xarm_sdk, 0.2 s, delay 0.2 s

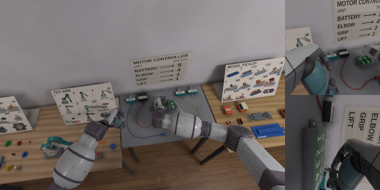R 761 -21 72, 39 -77 -50, 91 42 7, 0, tips 25 43 133, 28 69 136, 9 56 79. L 602 306 187, 3 -45 -89, -100 -6 0, 11, tips 24 -36 133, 26 -80 135, 9 -54 93. Base. Camera 186 162 1077, 55 0 -83, -12 -99 -8
right.set_servo_cartesian([761.1, -21.1, 72.3, 171.9, 59.9, 107.7])
right.set_gripper_position(0)
right.move_thumb(25.1, 42.6, 133.4)
right.move_index(27.5, 69.0, 136.1)
right.move_middle(8.8, 55.9, 78.8)
left.set_servo_cartesian([602.1, 305.7, 187.0, 180.0, -26.8, -86.7])
left.set_gripper_position(79)
left.move_thumb(24.3, -35.9, 133.4)
left.move_index(26.2, -80.4, 135.0)
left.move_middle(8.5, -54.3, 92.6)
base.move(0.0, 0.0, 0.0)

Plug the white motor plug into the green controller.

right.set_servo_cartesian([761.2, -21.1, 69.4, 171.9, 60.4, 107.9])
right.move_thumb(25.0, 46.6, 131.4)
right.move_index(27.7, 65.0, 134.1)
right.move_middle(8.8, 56.2, 79.5)
left.set_servo_cartesian([602.0, 305.7, 186.9, 180.0, -26.8, -86.7])
left.set_gripper_position(78)
left.move_thumb(24.3, -35.9, 132.7)
left.move_index(26.4, -80.2, 135.0)
left.move_middle(8.6, -54.3, 92.8)
